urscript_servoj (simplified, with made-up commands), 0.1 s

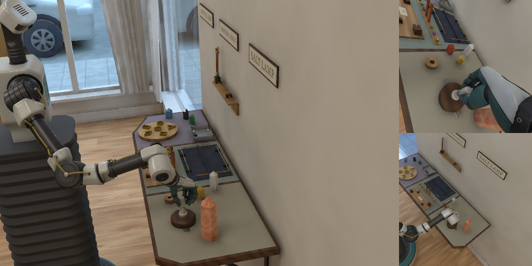R joints 26 36 79 59 -79 -43, 520 -417 88, -1 0 -100, 79 61 -1, 14, tips 15 33 124, 21 62 125, 4 62 125, -13 57 122, -28 60 109. Torso joints 445. Base. Camera 330 -1784 1049, 17 88 -44, 98 -21 -4
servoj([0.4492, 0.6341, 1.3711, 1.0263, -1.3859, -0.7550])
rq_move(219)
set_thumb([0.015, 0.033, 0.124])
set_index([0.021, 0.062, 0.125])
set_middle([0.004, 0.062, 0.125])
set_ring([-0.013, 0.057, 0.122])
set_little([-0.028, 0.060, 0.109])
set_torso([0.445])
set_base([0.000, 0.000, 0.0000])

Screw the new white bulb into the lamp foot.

servoj([0.3262, 0.5971, 1.5474, 0.7457, -1.2555, -0.2504])
rq_move(254)
set_thumb([0.017, 0.049, 0.118])
set_index([0.021, 0.054, 0.122])
set_middle([0.005, 0.058, 0.123])
set_base([0.000, 0.000, -0.0001])
